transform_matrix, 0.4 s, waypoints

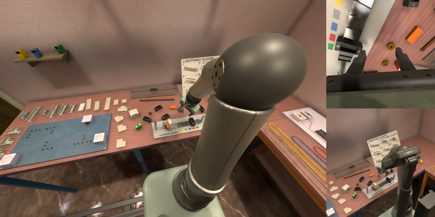R 431 -107 80, 29 -4 -95, 81 54 23, 63. Base. Head -12 49. Camera 9 134 632, 65 -13 -75, -20 -98 0
matrix: -0.506 0.811 0.295 0.431 0.842 0.539 -0.036 -0.107 -0.188 0.230 -0.955 0.080; gripper: 0.063
base: 0.000 0.000 0.000
head: -0.201 0.850

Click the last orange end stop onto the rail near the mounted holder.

matrix: -0.706 0.512 0.489 0.484 0.559 0.827 -0.059 -0.077 -0.435 0.232 -0.870 0.083
head: -0.200 0.850
